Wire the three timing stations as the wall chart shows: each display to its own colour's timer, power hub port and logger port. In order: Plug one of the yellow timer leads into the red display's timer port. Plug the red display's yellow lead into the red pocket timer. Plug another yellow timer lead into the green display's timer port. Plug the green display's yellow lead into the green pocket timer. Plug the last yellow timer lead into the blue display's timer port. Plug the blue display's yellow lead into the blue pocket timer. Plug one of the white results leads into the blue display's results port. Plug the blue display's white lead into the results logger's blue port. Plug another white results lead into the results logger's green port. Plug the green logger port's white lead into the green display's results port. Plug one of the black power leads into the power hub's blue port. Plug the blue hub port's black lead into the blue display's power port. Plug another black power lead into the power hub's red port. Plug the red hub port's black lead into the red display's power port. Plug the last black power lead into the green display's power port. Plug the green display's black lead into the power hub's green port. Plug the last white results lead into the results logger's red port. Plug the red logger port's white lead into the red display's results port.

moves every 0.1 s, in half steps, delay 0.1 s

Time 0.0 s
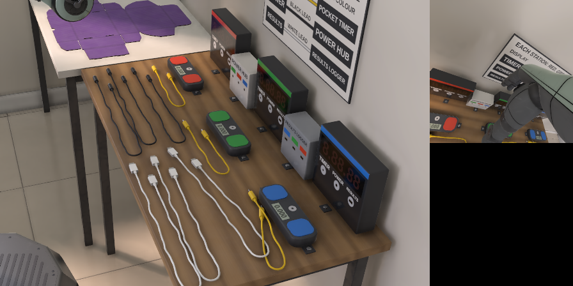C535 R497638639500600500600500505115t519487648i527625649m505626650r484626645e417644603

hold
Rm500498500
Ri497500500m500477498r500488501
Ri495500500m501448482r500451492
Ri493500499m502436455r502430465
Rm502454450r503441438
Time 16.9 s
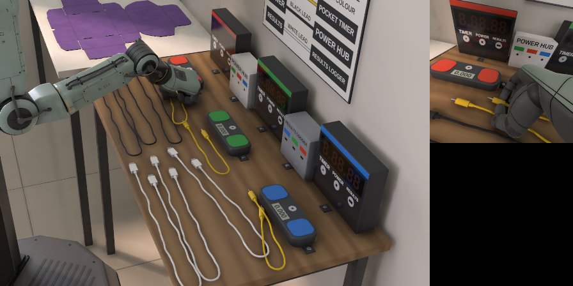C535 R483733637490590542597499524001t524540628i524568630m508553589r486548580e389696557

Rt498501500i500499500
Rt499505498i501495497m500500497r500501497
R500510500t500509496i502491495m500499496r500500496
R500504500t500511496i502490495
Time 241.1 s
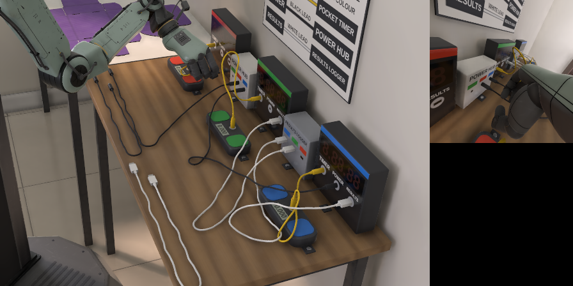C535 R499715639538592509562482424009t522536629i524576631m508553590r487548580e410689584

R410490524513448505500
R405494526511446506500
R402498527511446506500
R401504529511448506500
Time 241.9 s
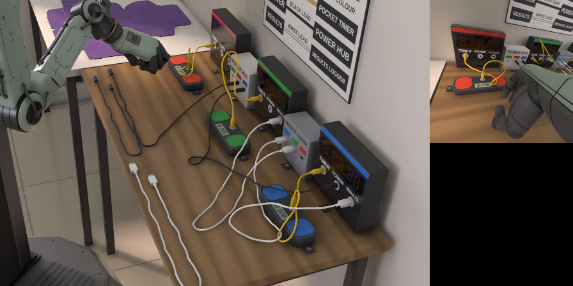C535 R455717653510591540599495487009t522536629i524576631m508553590r487548580e389696554

R403524532504454506500
R408522530504456506500
R417522529502460507500
R429518525502466507500
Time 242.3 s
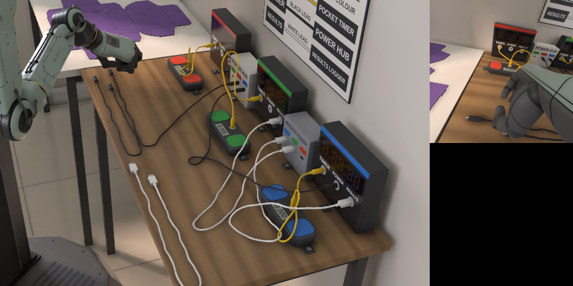C535 R434721659493591542598498520009t522537629i524576631m508553590r487548580e387695546

R449514517502476505500
R471510510501486503500
R487506506501492503500
hold
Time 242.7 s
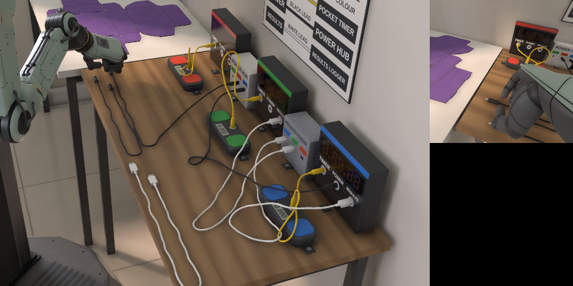C535 R426723662486590541595500533009t522537629i524576631m508553590r487548580e387695544

hold
R505512508
R512524519500496500500
R516532525500494500500
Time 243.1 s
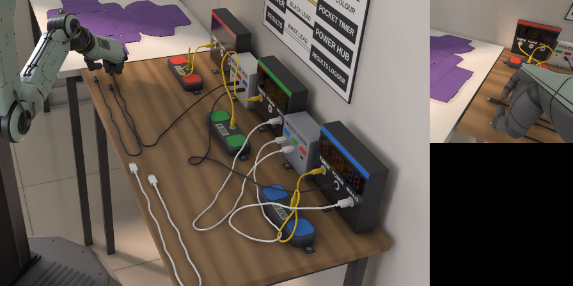C535 R427726664485590541594500534009t522537629i524576631m508553590r487548580e387695545

R517538523500496500500
R510536514
R502528505
R500516500
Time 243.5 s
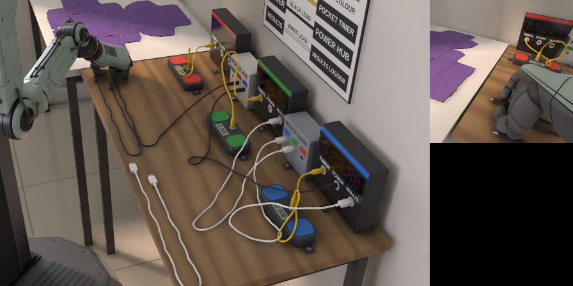C535 R429733668484590541593500536008t523537628i524576631m508553590r487548580e388696548

hold
R500508500498500499500t499502500i500497500
Rt499504500i500495500
hold
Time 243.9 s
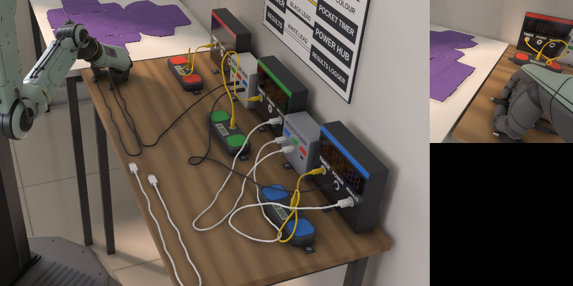C535 R429733668484590541593500536006t523538628i524574630m508553590r487548580e388696548

Ri500495501
Ri500496501
Ri500495501
R499508497t499503501i500495500
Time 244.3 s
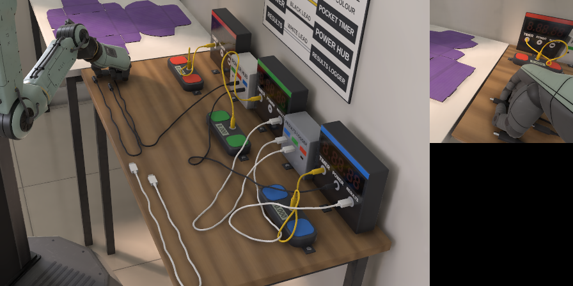C535 R429733668484590541593500536001t523541628i524569631m508553590r487548580e388696548

Rt499500500i500499499
Rt500504498i501496497m500500497r500500498
Rt500507496i501493495m500499496r500500496
R499504497t500509496i501491495
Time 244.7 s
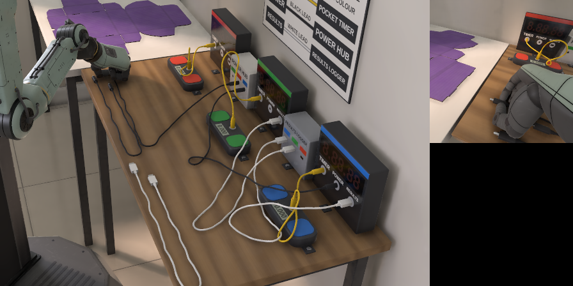C535 R429733668484590541593500536000t523542627i525567629m508552587r487548577e388696548

R501496498t500509497m500500496r500500496
R500484500i501492497m500500496r500500497
R500474500t500507497i501493497m500500496r500500497
R500478500t501504498i501496498m500500496r500500497
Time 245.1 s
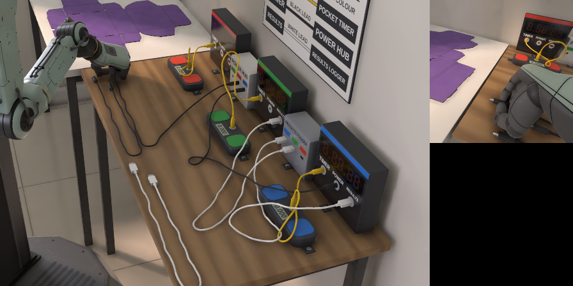C535 R429730667484590540593500536000t522543628i525567630m508552583r487549574e388696548

Rt501503499i501497499m500500496r500501497
Rm500500496r500501497
Rm500500497r500501497
Rt500505498i500495498m500501497
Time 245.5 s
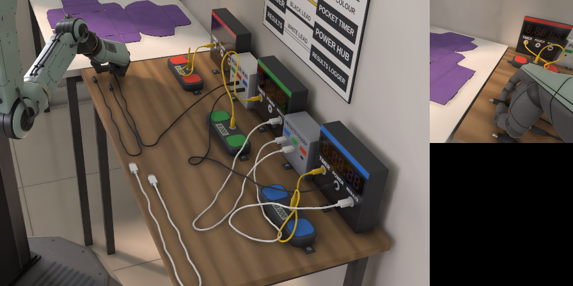C535 R429729667484590540593500536000t523542628i525567631m509553577r487550569e388696548

R502488501t501508497i501492496m500501499r499502499
R504470500500502500500t502513494i502488493
R519460501499512502500r500501499
R542460501498528506500t502514493i503487493m500501500
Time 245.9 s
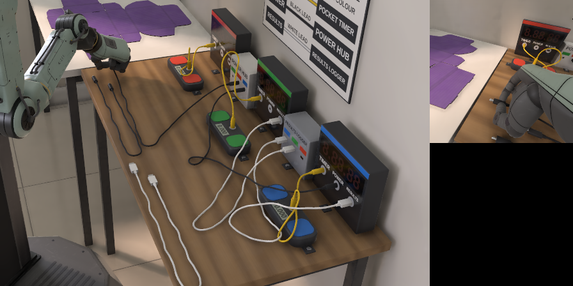C535 R431724668485590541595501532000t523543628i525566630m508553577r486551568e389696551

R568460502497544507500t502516491i503485491
R588460503496556509500t502519490i502482489m500500499
R599460503496564511500t503522487i499479486
R604458503498568512500t504524485i503477484
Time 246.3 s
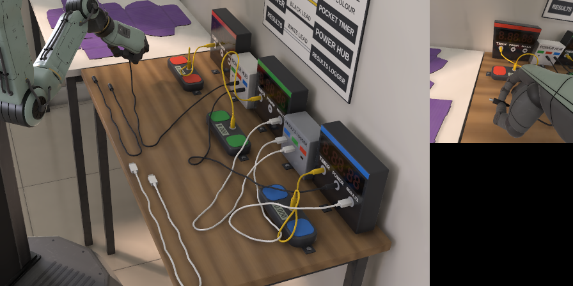C535 R450715668496590544599509492000t522543628i525566631m509554576r487551568e394695567

R606458503498568510500t505526483i505475481
R605456505500570511500t506528482i506474480
R605456505502570511500i506474480
R606458503503568510500
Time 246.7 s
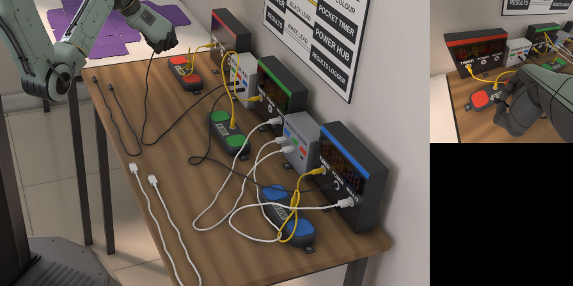C535 R474705669510589544581518444000t522544628i525566631m509554576r487551568e407688589

R600474506505568515500
R590502510509566521500
R575534511511554521500
R556560510512538519500
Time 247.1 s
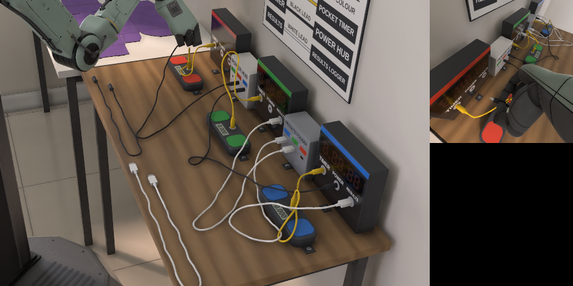C535 R494706671518589542542532415000t522544628i525566631m509554576r487551568e422676604

R539566510510524514500
R523556507506510507500t504528482i506473480
R509538504
R501520503
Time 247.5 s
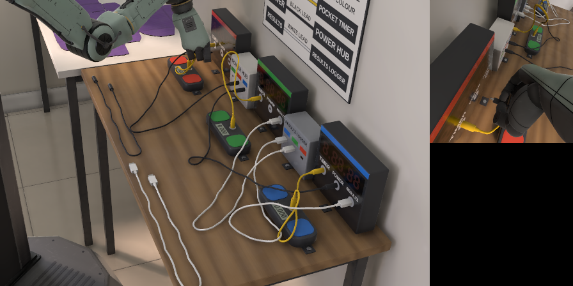C535 R501718672517588544530538413000t522544629i525565631m508554576r487551568e427673605

hold
Ri506474481r500501499
Ri506473479
R497500501500500500500t506530480i506472478
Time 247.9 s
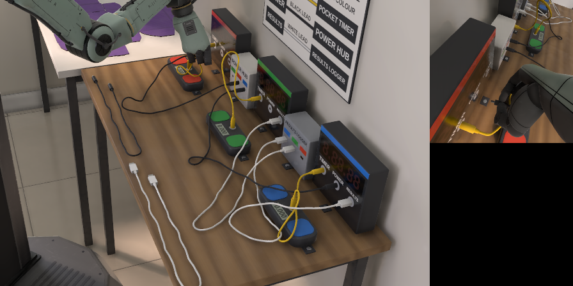C535 R500718673517588545530538413000t521544629i525566632m508554576r487552567e427673605

hold
R501498503501502498500
R509498505503504493500i507471477
R516498508504506489500
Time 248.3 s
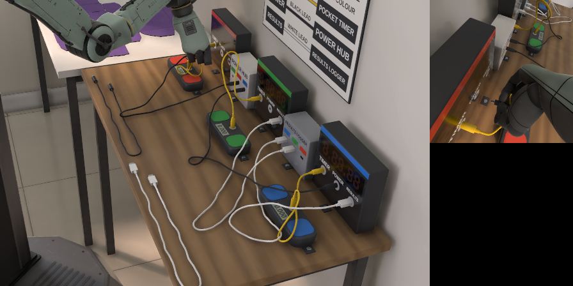C535 R501718673520587545530539413000t521544630i525566632m508554576r487552567e427673605

R522498510506510485500t505526483i506474481m500501499
R527498514506510483500t504523486i505477484m500501497r499501498
R524498511504506491500t504519489i504481487
R519498507501504496500t503516491i503484490m500500499r500500499
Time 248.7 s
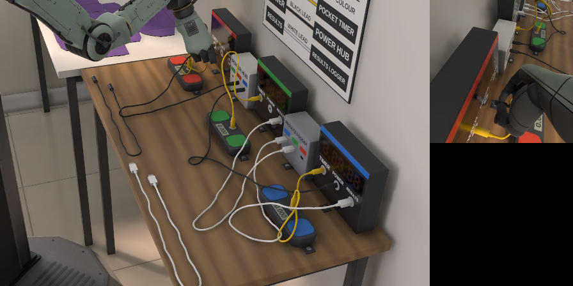C535 R507718676530583547528539412000t521544630i525566632m508555573r486553566e427672607

R515500506m500500501r500500501
R513500505m500500502
R509498504r500500501
Rt504519489i502481487
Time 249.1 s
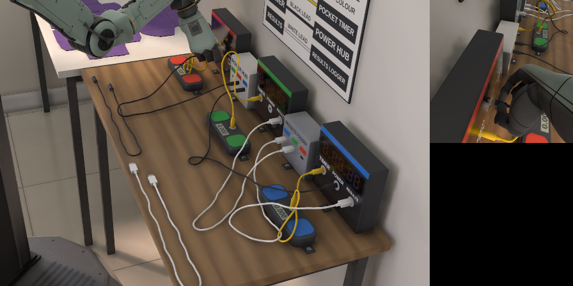C535 R509718676531583546528539412000t520544630i526566633m508555575r486552566e429671608

Rt505521487i503478485r500499501
Rt506524485i504476482
Rt507527482i505473479
Rt508530479i507470476
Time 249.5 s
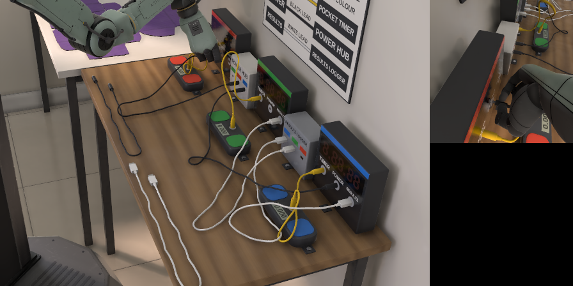C535 R510718677532583547528539412000t519544630i525566633m508555575r486552567e429671608

R509500505
R515500506499502502500
R521498508501504503500
R524498511501504503500
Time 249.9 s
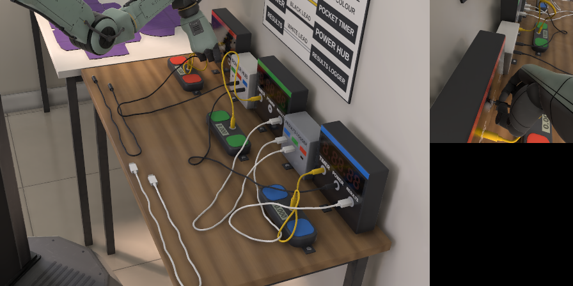C535 R510718677531583546526539412000t518545629i524567633m508555575r486552567e430669609

R526498512500504500500
R528498511
R525498507
Rt511528481
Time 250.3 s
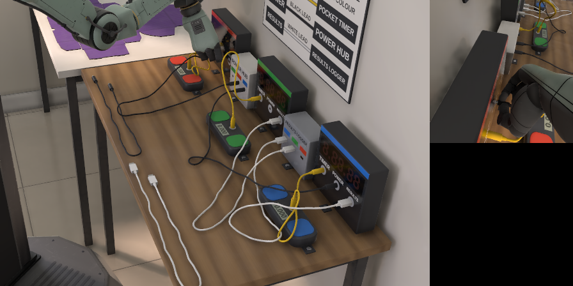C535 R511718678532583545524539411000t516546628i524567633m508555575r486552567e431667610

hold
hold
R516498504t508521488i505477484
R508498501502498501500t503506497i502492496
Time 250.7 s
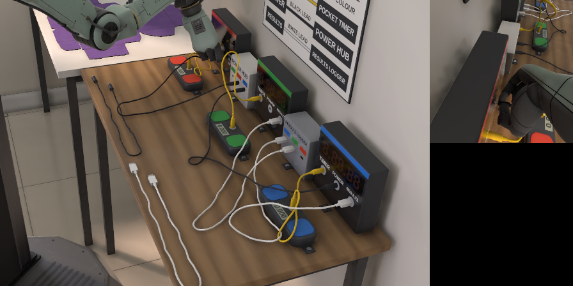C535 R512718677532583545524539411000t515545628i524567634m508555575r486552567e431668610

R499500497499494504500t501500500i500501500
R489500494497492507500t500499500
R479500492496490509500t500499499
R472502489496490511500i500501500
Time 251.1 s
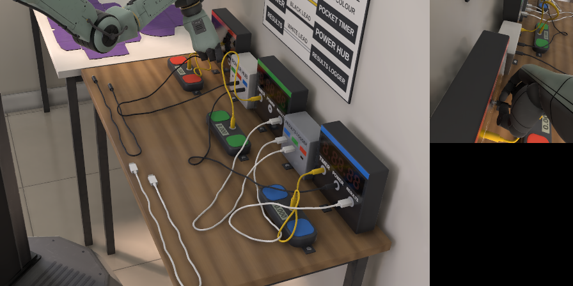C535 R509718676526585546528539412000t516544628i524568634m508555575r486552567e431669608

R474500490496490509500t500497499i499504499
R479500492496490509500t502493500i499509498m500499505r500498504
R489502496t504491501i499510497m500497509r501497507
R496504499t505494501i500505498m500498509r501497508
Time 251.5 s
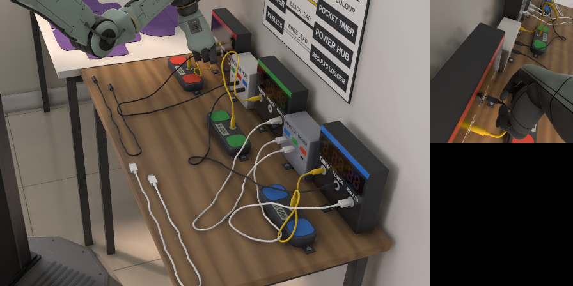C535 R504718675517588545531539413010t518536628i523577631m508552582r487549573e430671607

Rt504499501m499499508r500499507
Rt503504500i501495500m499501506r500500506
hold
Rt501504500i500495500
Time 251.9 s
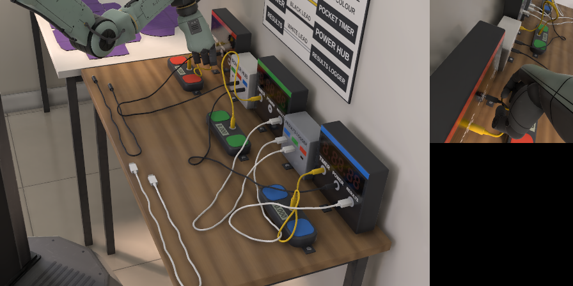C535 R504718675517588545531539413006t522538628i524574631m508553589r487548579e430671607

Ri500495500m500500501
Ri500495500
Rt500501500i501495500
Rt500503500i501495500
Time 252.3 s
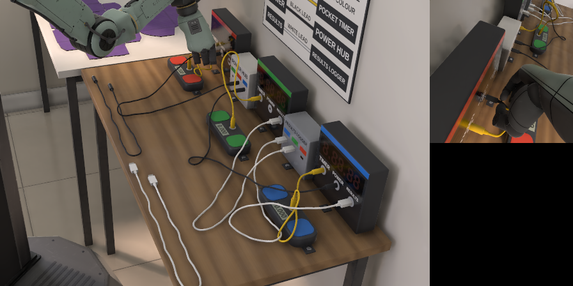C535 R504718675517588545531539413001t522541629i524569631m508552589r487548579e430671607

Rt500504500i501495500
Rt500504500i500497500
Rt500504500i500500499
R504498501500502500500t500504500
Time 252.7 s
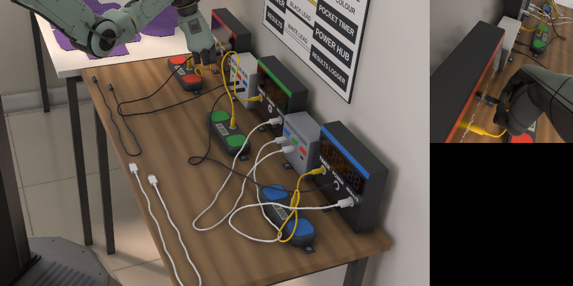C535 R504718675517588545531539413000t522545629i525565631m508552589r487548579e430671607

R511496506499504502500t500504500
R514494509499508504500t500505500
R521490512499510502500t501501499i500498499
R525488514499510502500t501503497i501494497m500500498r500500498
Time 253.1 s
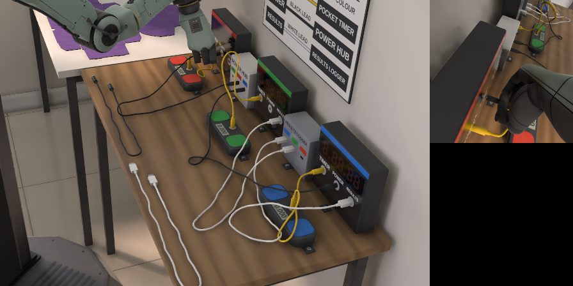C535 R505718676517589543525538411000t520549629i524569632m508553589r487548580e432667610

R525488514501508503500t503506496i502489495m500500496r500500496
R521494508t506509496i502488495
R518494504501502498500m500500496r500500496
Ri502488494m500500496r500500497
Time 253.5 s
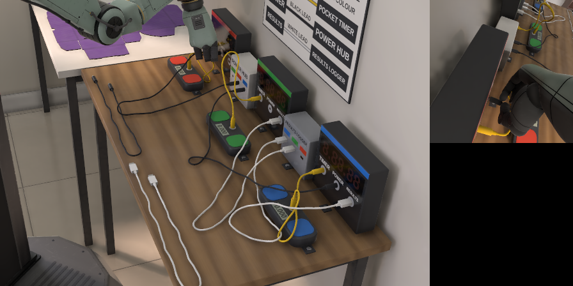C535 R507717676518589542521538410000t515547628i524568633m508553585r487549576e434664612

Rm500500496r500500497
R511498506m500500496r500500497
hold
R509496505m500500496r500501497
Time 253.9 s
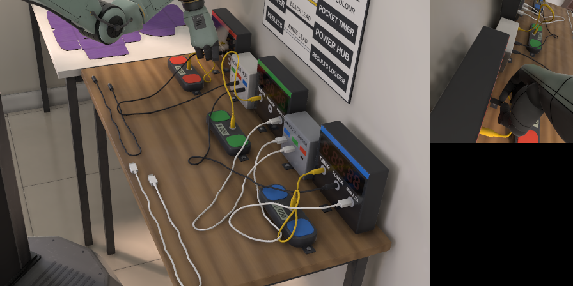C535 R507717677518589542521538410000t515548628i524568633m508553580r487549572e434664612

R507498505t504504498i501494497m500500499r500500499
R504500501501496498500t500500499i500499500m500500502r500500501
R498502499501494496500t500499500i500501500
R493502495501492496500t500499500
